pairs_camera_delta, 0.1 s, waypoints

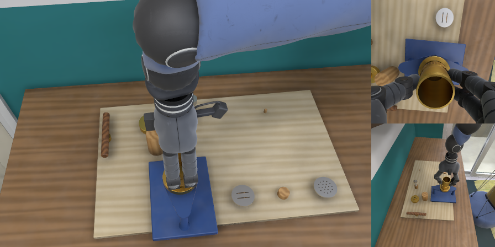R -14 73 688, 2 59 81, 13 80 -59, 42, tips 0 -32 176, 15 33 178, -15 33 177. Camera 1551, -1 -59 -81

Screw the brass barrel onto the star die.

position x=-1 y=+0 z=+0 rotation rx=+0.8 ry=+18.6 rz=+26.2 grip=-14 thumb thumb_x=+0 thumb_y=+12 thumb_z=-3 index index_x=+0 index_y=-12 index_z=-3 middle middle_x=+0 middle_y=-11 middle_z=-3
